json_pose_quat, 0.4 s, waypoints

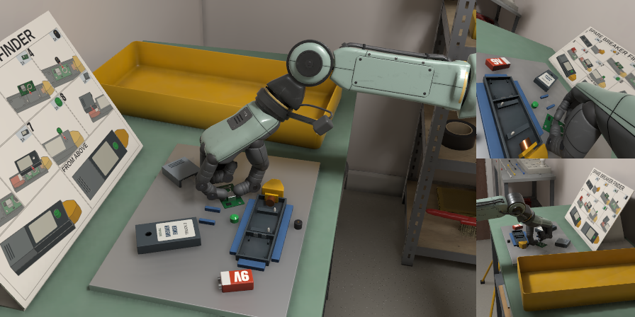R 606 -127 15, 8 1 -100, 99 11 8, 1, tips 22 40 128, 24 69 130, 8 52 86, -13 49 76. Camera 722 608 600, -15 -81 -56, -98 18 0
{"arm": {"position": [0.606, -0.127, 0.015], "rotation": [0.027, 0.667, 0.744, 0.032], "gripper": 0.001, "thumb": [0.022, 0.040, 0.128], "index": [0.024, 0.069, 0.130], "middle": [0.008, 0.052, 0.086], "ring": [-0.013, 0.049, 0.076]}}

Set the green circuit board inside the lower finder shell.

{"arm": {"position": [0.606, -0.127, 0.016], "gripper": 0.000, "thumb": [0.024, 0.047, 0.126], "index": [0.026, 0.062, 0.128], "middle": [0.008, 0.052, 0.080], "ring": [-0.013, 0.050, 0.071]}}
